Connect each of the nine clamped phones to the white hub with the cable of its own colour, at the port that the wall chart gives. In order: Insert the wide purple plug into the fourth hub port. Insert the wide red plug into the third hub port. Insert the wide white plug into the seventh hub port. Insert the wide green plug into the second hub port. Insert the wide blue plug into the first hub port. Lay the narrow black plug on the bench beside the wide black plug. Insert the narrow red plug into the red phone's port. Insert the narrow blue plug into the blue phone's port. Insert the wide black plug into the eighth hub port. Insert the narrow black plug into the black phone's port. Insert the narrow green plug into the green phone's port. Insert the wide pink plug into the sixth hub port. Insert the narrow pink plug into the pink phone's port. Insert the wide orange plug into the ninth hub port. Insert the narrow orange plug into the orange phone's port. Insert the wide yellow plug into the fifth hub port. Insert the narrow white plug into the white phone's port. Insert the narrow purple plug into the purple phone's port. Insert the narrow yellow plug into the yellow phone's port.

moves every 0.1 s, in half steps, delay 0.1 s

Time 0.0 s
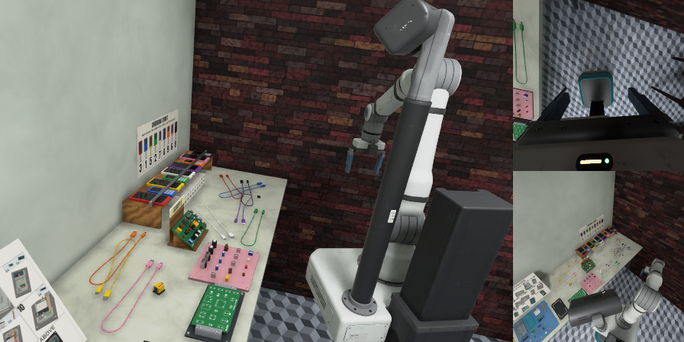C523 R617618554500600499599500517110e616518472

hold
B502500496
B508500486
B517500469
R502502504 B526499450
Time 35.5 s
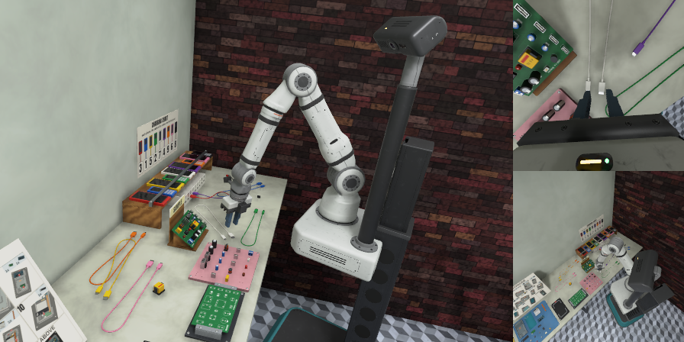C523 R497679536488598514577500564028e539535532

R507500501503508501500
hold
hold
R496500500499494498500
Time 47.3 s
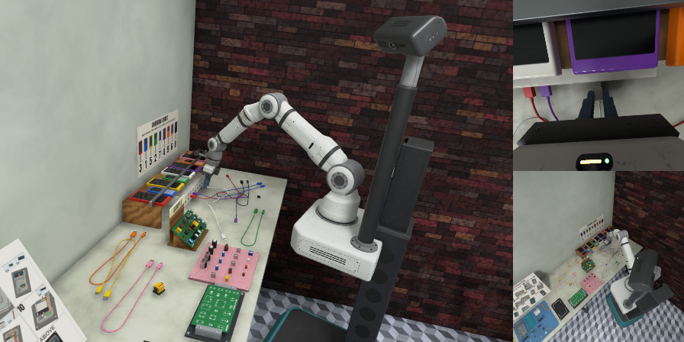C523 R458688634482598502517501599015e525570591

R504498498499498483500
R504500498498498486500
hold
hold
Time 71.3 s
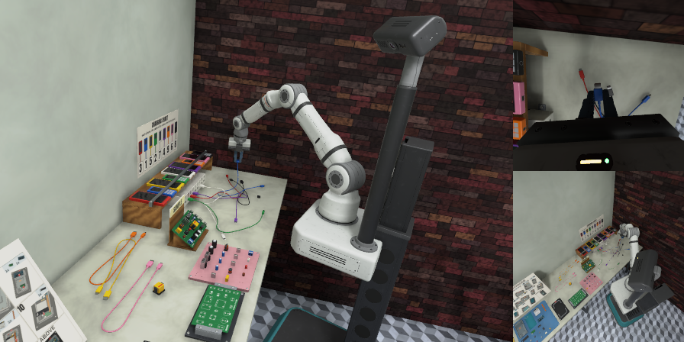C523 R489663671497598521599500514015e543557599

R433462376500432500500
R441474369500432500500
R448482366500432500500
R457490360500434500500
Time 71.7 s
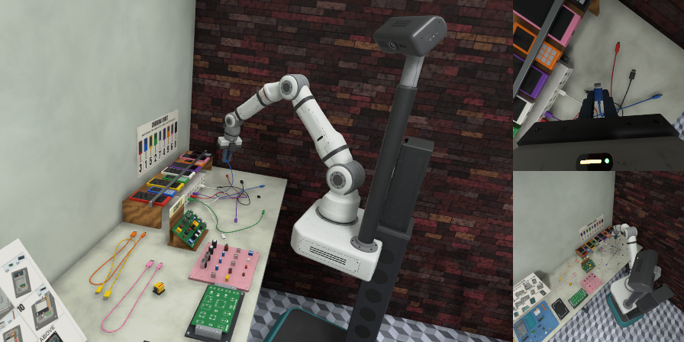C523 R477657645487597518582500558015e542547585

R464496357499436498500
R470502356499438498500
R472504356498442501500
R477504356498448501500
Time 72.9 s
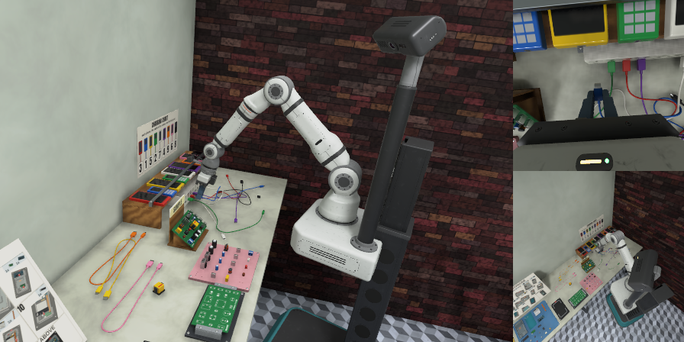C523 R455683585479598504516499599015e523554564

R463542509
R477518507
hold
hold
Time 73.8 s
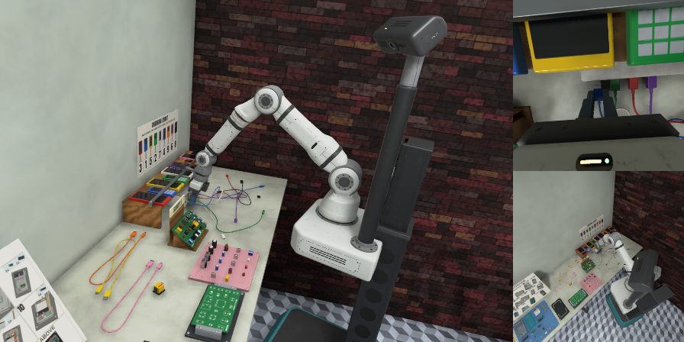C523 R448688587478598504516500599015e518560565

R488500503
R487500501
R486500502
R482498503
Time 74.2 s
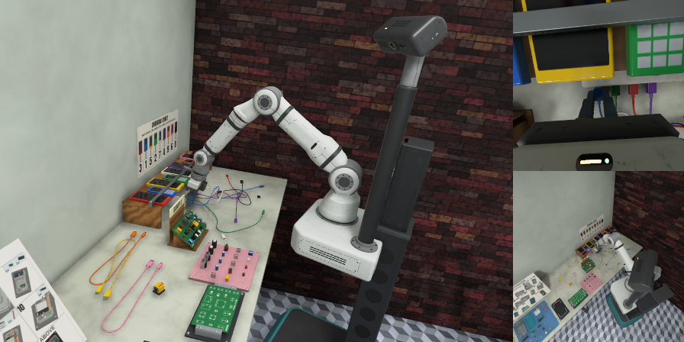C523 R447688587479598503516500599015e517562565

R478498505
R474500504
R474500504
hold
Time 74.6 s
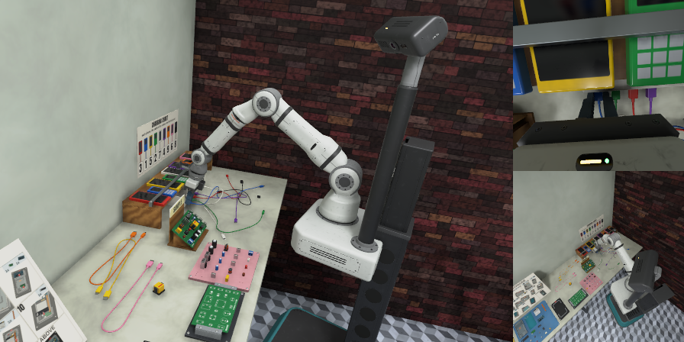C523 R445688587480598503517500599015e516563565

hold
R492500501
R502500499
R504500498
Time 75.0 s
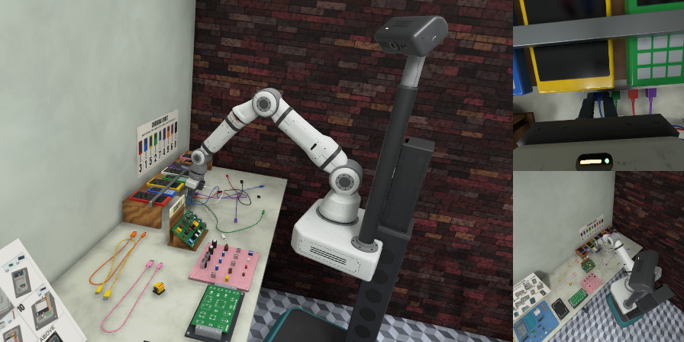C523 R445688587479598503517500599015e517562565

hold
hold
R504498498499500498513
hold
hold
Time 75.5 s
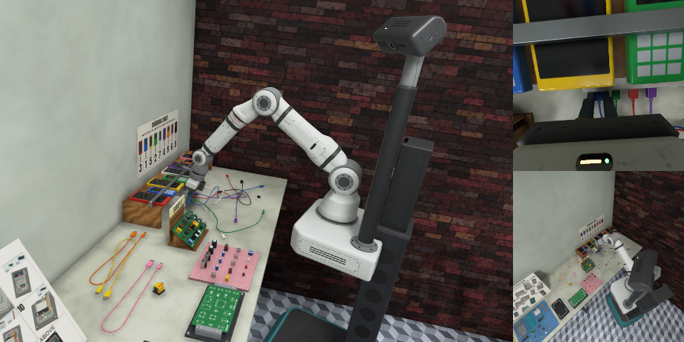C523 R445688587478598503517500599015e517562565

hold
hold
R501500502
hold
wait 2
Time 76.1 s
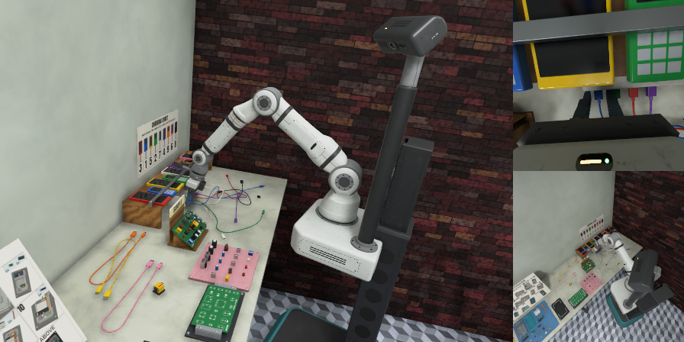C523 R446688587479598503516500599027e517562565

R506480500500500500494
R514456498
R527428497
R539412495502500499500
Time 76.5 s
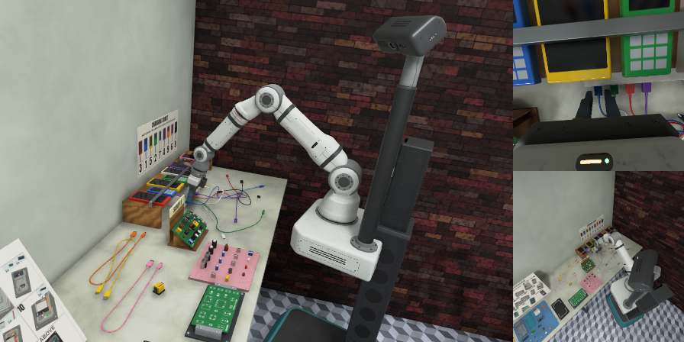C523 R448680587478598503516500599021e521556564

R550398505503496501500
R557396522502488504500
R559420553500476506500
R552452582499466509500
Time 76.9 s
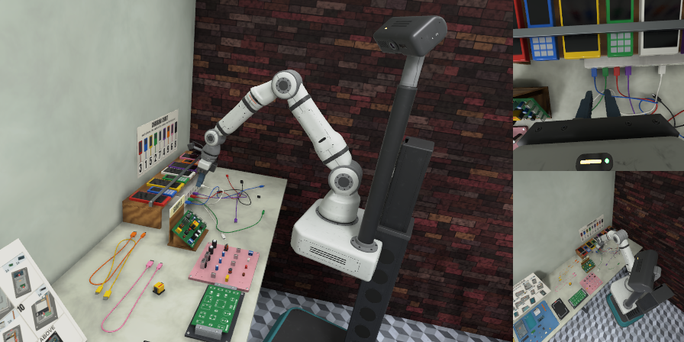C523 R459661591475597503509499600021e536541564

R544480601499460509500
R538492608500458511500
R540498611498456512500
R541504615498454512500
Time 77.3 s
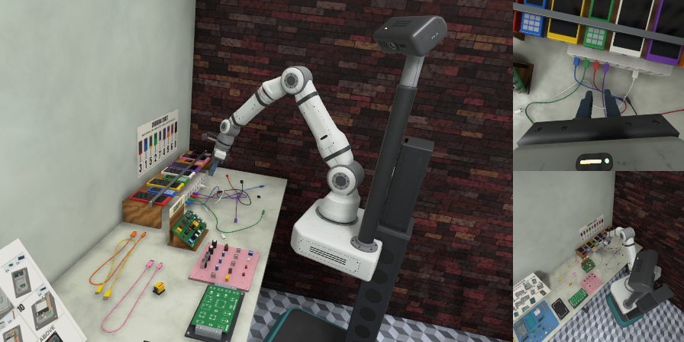C523 R467659612469595494480500598021e543541576

R540526611496456512500
R536552598498460510500
R525576565499474507500
R512582534500486504500
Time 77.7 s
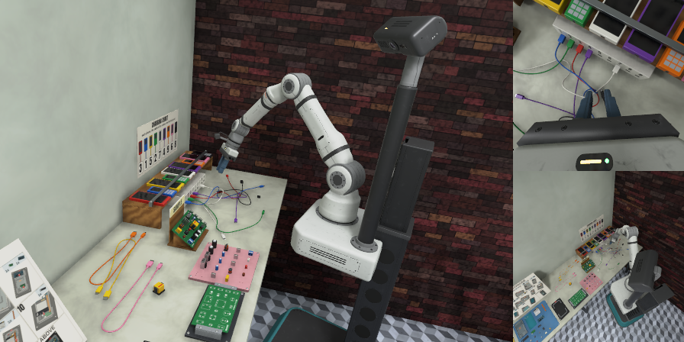C523 R474667631465592482455500589021e543551592

R504570509
R502550504
R502526499
hold
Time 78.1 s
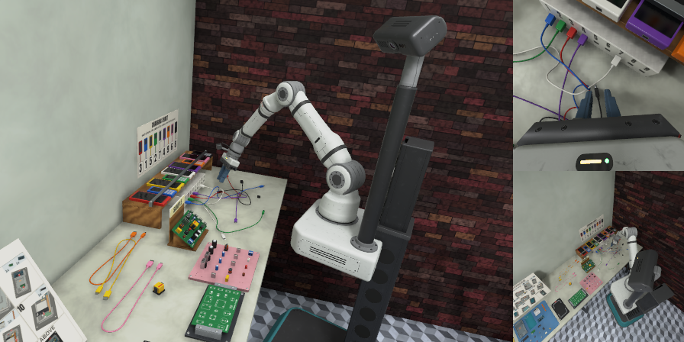C523 R475678632464592482453500589021e540558597

R501500497
hold
hold
R502514499500492500495
R504530498499484498500
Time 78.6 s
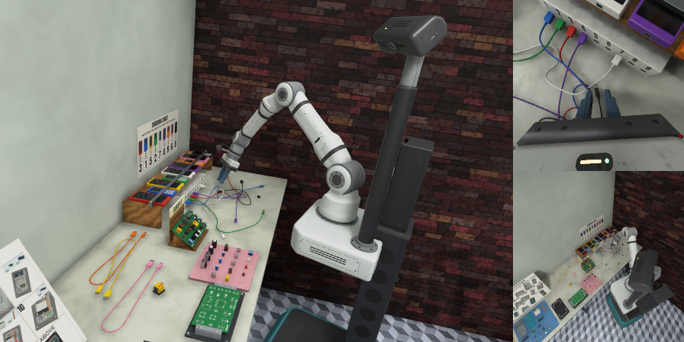C523 R475679632465592481452499588019e540558597

R504544498499482498500
R502544499500486500500
R502538499500492500500
R502528499
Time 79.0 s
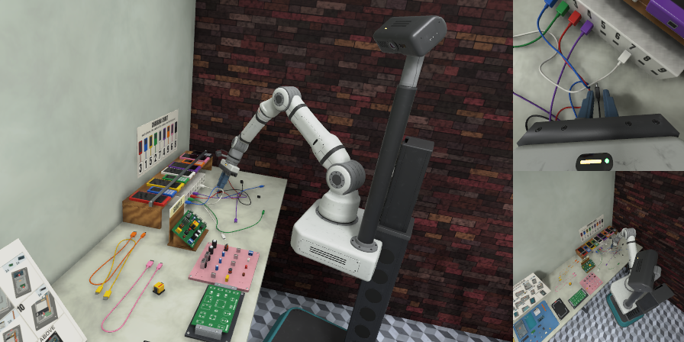C523 R476688632468592477444500583016e537564600

R500518500
R500512500
R500510500
R500508500
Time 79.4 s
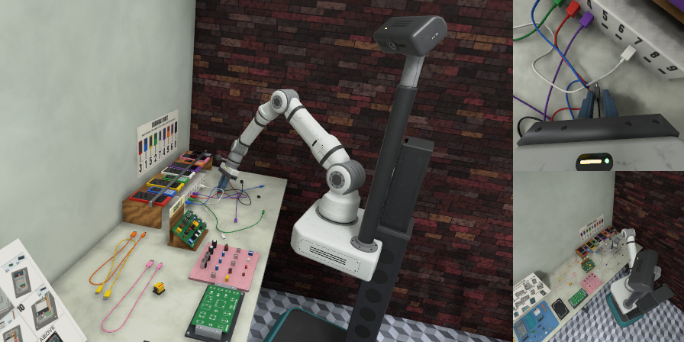C523 R476691632468592477443500582016e536567601

hold
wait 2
R500500500500500500483
hold
hold
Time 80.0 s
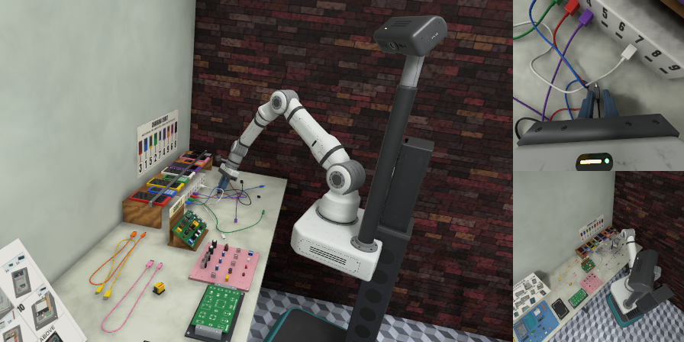C523 R476691632468592477443500582013e536567601

hold
hold
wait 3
R501478502500502500500
R501458508500510500500
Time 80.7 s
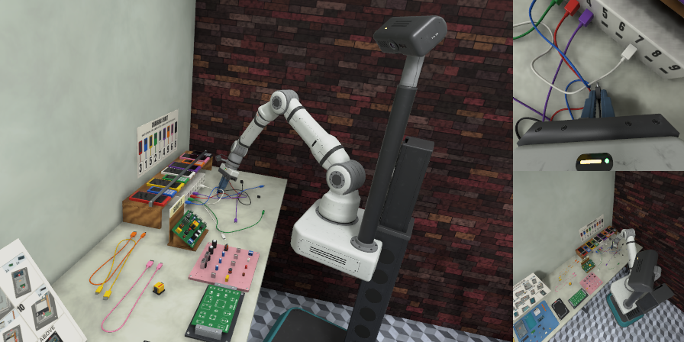C523 R476691632468592477443501582009e536566601

R500446526501532502500
R503454544500556500500
R503466559500576500500
R506478567500584500500
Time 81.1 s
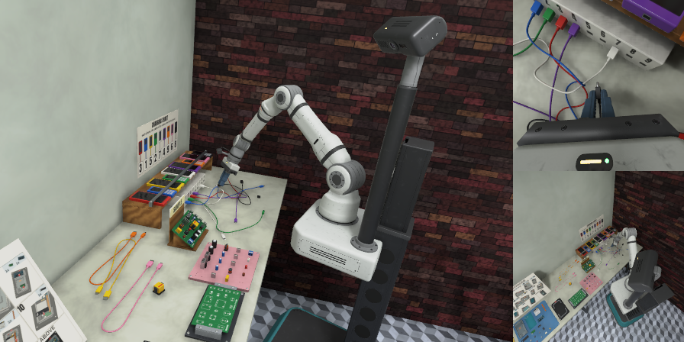C523 R476682638463592487468500595009e541559599

R512488566500588500500
R518490564500586500500
R522492554501576497500
R525494544500566496500
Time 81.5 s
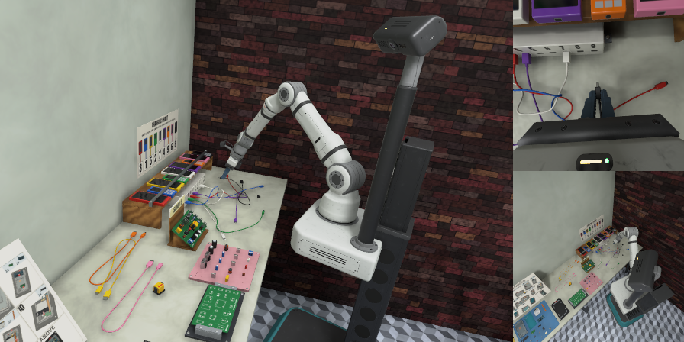C523 R478679651462592510526501597009e543557598

R524494538498556496500
R527494534498552496500
R534494529498552496500
R537494526499552498500
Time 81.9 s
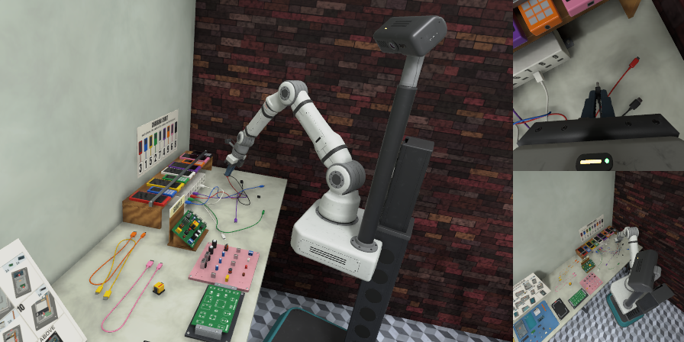C523 R484678659471593522561500579009e543556598

R542494524500552500500
R548496521500552500500
R551496518501554502500
R552494515503554501500
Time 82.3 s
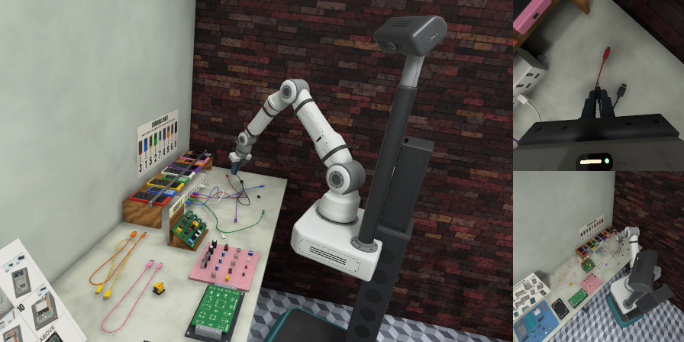C523 R493677663481593531585500553009e545554597

R554494516503554503500
R562496518504556500500
R571508525503566501500
R575520534502572499500
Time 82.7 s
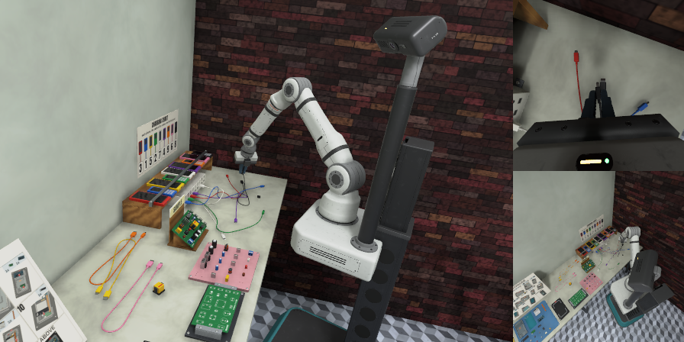C523 R504677666494592538598500518009e547553598

R555548538502552499500
R528568536502526499500
R510568524
R502548516
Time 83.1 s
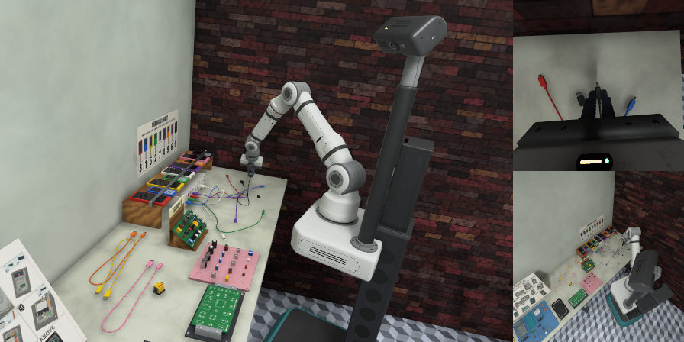C523 R514687673506592539599499487009e545562605

R500524506
hold
hold
R500500500500500500517
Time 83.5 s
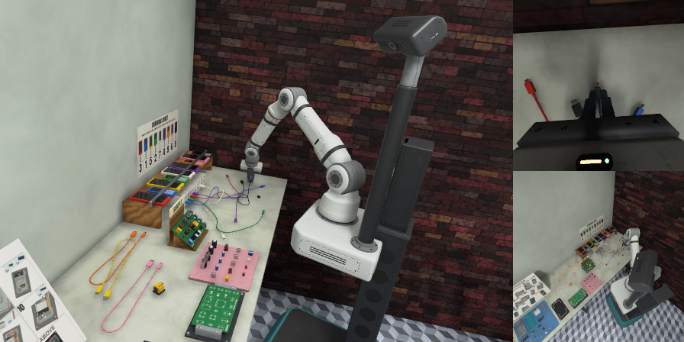C523 R514691675506592540599499487009e544564606

hold
hold
hold
hold
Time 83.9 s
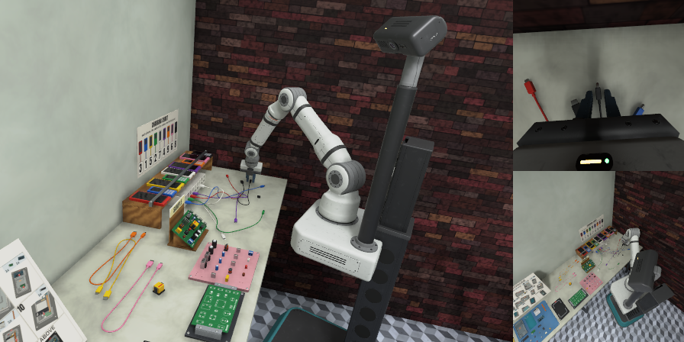C523 R514692675506592540599499487026e544564606

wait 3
R500478500
R496454502498498501497
R484430504494496502500
R470422510489492500500
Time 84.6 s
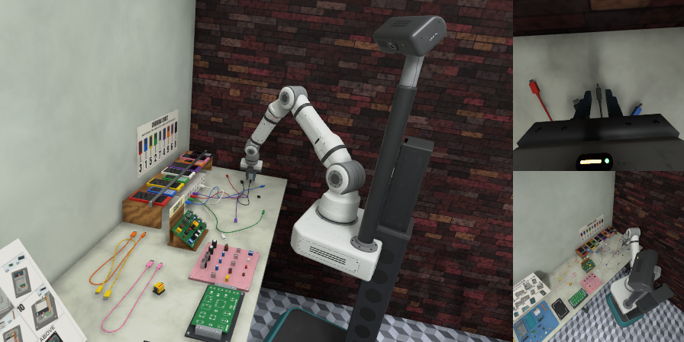C523 R513686675505592539599500488023e546560604

R446422520482484499500
R422428526474478500500
R405438531468472500500
R396448532463470500500
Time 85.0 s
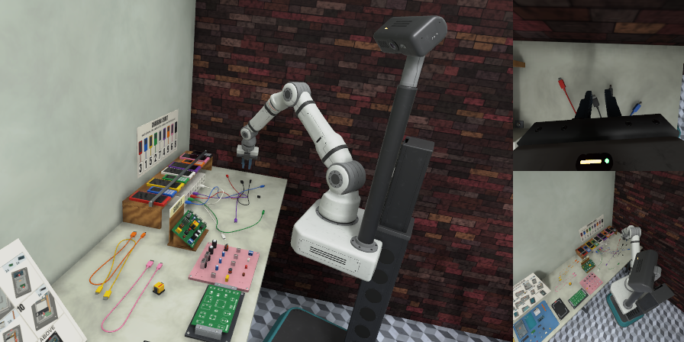C523 R501671679501597526600499499023e545561605

R406472528467470499500
R419496525471474497500
R439522519477480497500
R460552512486488497500
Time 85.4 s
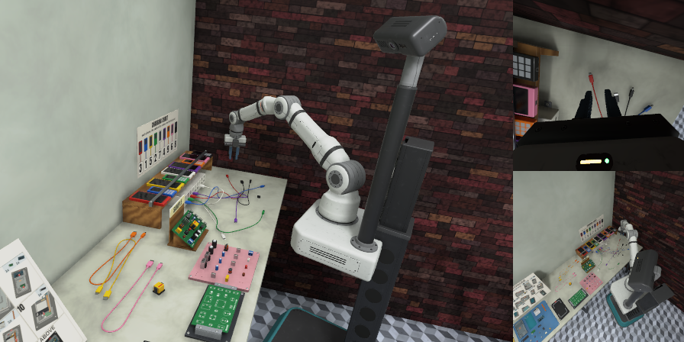C523 R483666685500600504598499518023e537584613

R480572508493494499500
R493566503
R499546503
hold
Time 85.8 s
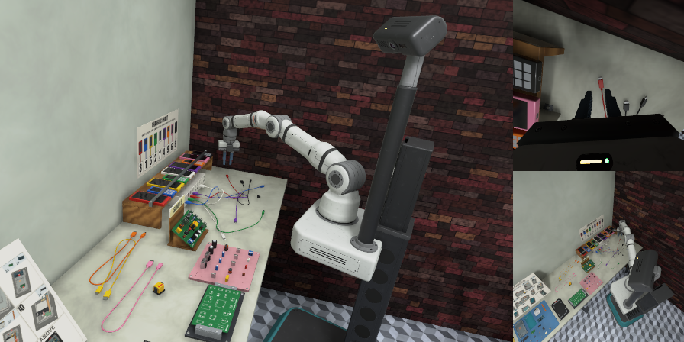C523 R479678686501600499597500522023e535598616

R502506499
hold
hold
R506516498497498499500
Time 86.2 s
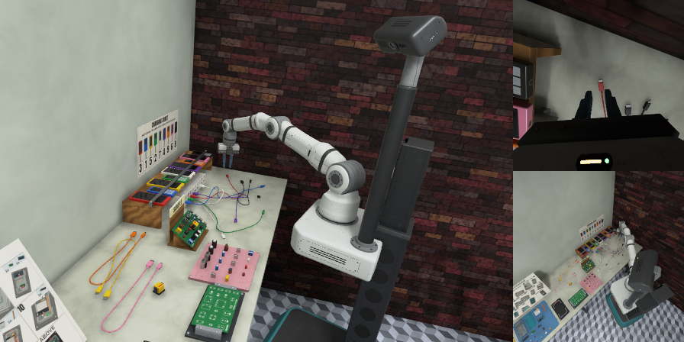C523 R479679686500600499597500522023e535598616

R509532496496496500500
R511548495496496500500
R508548494497498499500
R507542495
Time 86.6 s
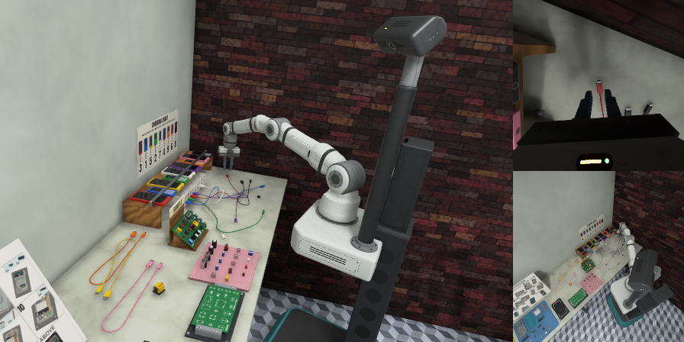C523 R481686686501600497597500524023e535602617

R502530499
R500518500
R500514500
R500508500
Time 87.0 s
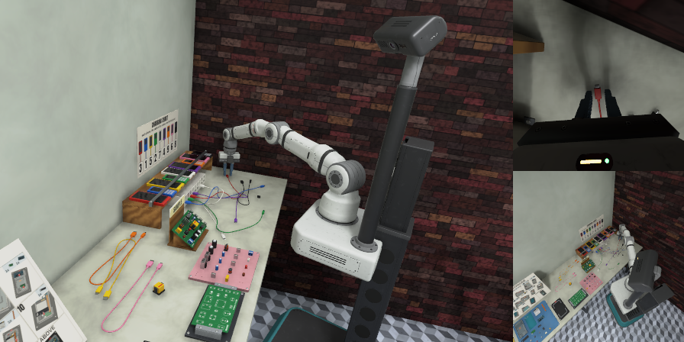C523 R481692685501600496597500524023e534605617

R500506500
R500504500
R500504500
R500504500
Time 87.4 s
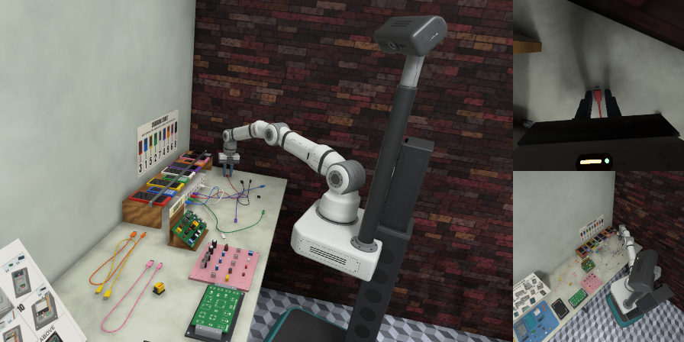C523 R481693685501600496597500524023e534606617

hold
hold
R500504500498500501477
hold
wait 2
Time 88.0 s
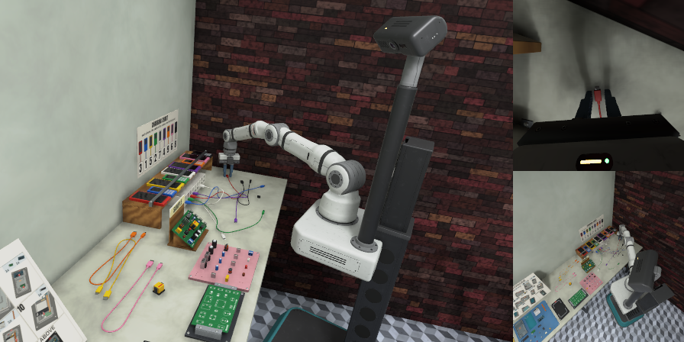C523 R481693685501600496597500524013e535607618

hold
hold
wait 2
R498482496500498500500
R498456490500496500500
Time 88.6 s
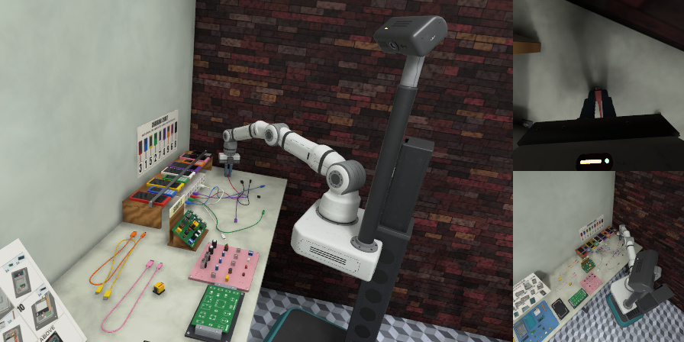C523 R481693685501600496597500525011e534606617

R495424472500488500500
R494408448500480500500
R487400423500472500500
R485400407500466500500
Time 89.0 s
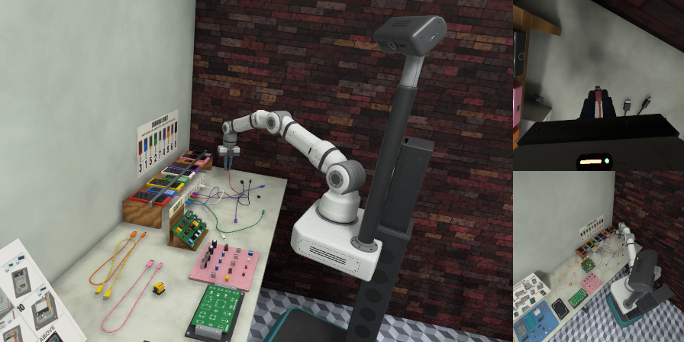C523 R480676676501600496593500537011e535585611

R481408393500460500500
R483418386500460500500
R480432378500462500500
R478444370500462500500
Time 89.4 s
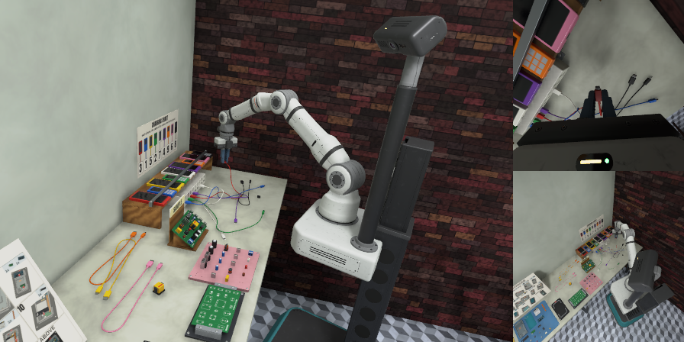C523 R476659654502600498580500560011e536562596

R476458365499464498500
R475466363500466500500
R474472364500466500500
R471476363500466500500
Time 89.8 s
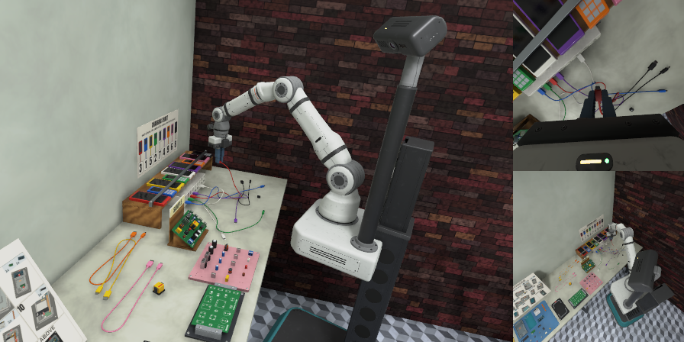C523 R471652627502600499563499578011e536549580

R466484362498466501500
R463492364498468501500
R459502365498470501500
R455508365500470500500
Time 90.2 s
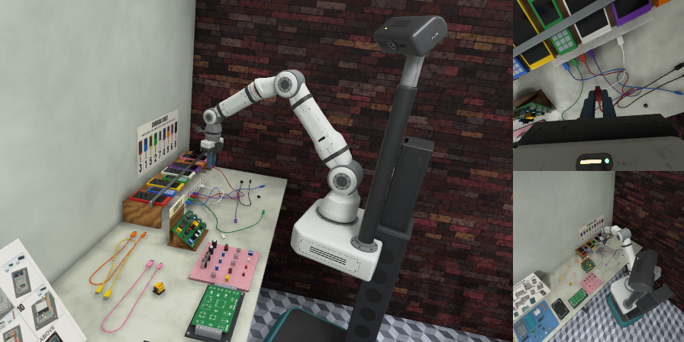C523 R463650599502600499544500590011e534544567

R451514367500470500500
R447518368500470500500
R438522376498472501500
R426528386498476501500
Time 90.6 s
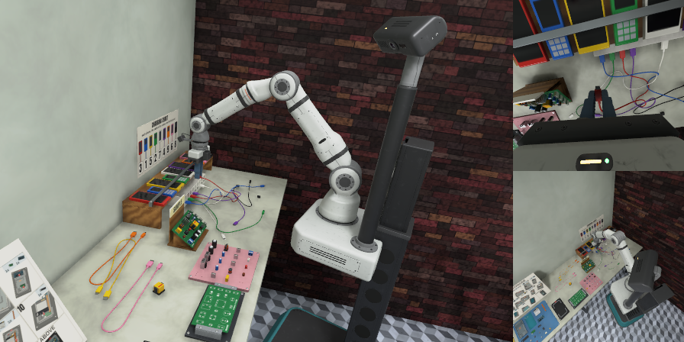C523 R452654573502600500524499597011e528546555

R417542409498484501500
R417552431498492501500
R451554434
R491548426
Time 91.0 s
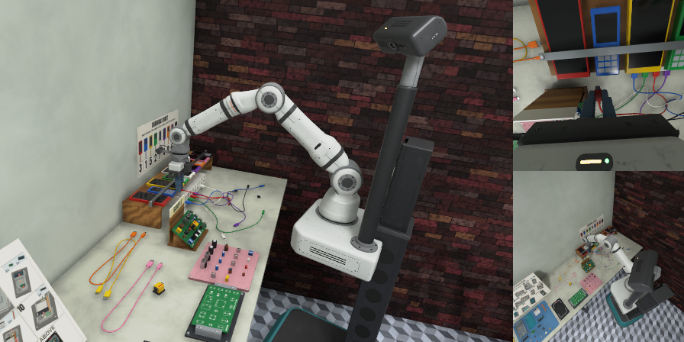C523 R437663557503600500516500599011e516558548

R512540434501500502500
R509532459
R502522484
hold
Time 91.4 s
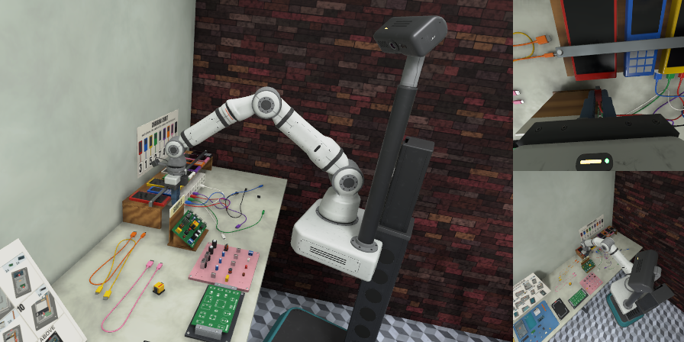C523 R439670548502600500516500599011e515559543

hold
hold
hold
hold
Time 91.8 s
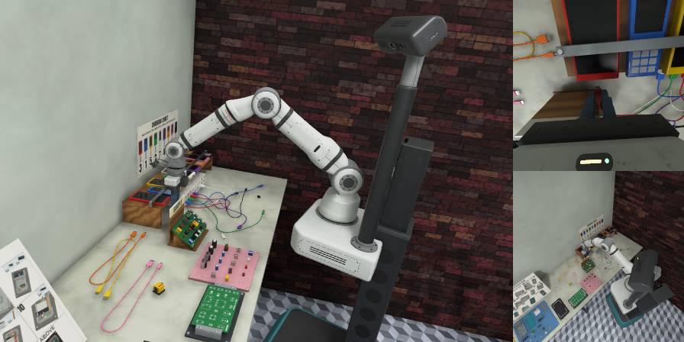C523 R439670548502600500516500599011e515559543

hold
hold
hold
hold
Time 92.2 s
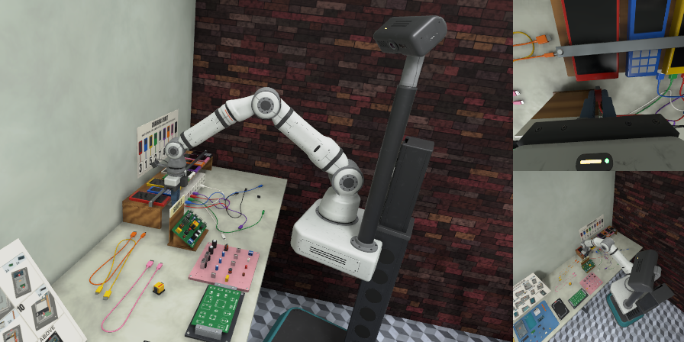C523 R439670548502600500516500599011e515559543

hold
hold
hold
hold
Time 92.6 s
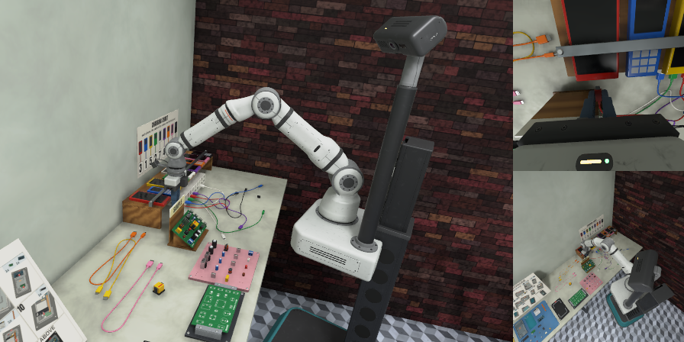C523 R439670548502600500516500599011e515559543

R498498501
R492498501
R488498503
R488498503
